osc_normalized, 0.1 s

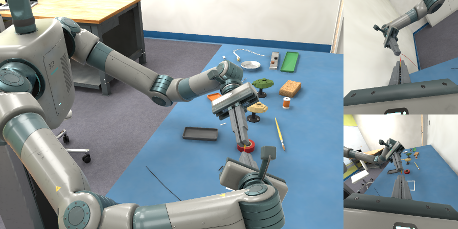R 686 -345 233, 2 95 -32, 92 -14 -36, 1. L 688 -259 227, 7 -95 -30, -82 11 -56, 3. Base. Camera 576 -1052 787, -8 85 -51, 100 6 -5

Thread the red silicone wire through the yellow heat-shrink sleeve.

[0.000, 0.000, 0.000, 0.000, 0.000, 0.000, 0.93, 0.000, 0.000, 0.000, 0.000, 0.000, 0.000, 0.92, 0.000, 0.000, 0.000]
